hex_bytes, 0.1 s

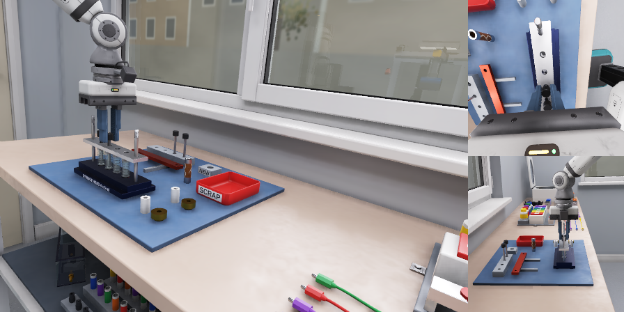R -270 166 689, 0 100 1, -62 0 -78, 17. Base. Camera 284, 3 26 97, 99 -10 0

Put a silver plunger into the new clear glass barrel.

7FF80080581480C800B17800800800
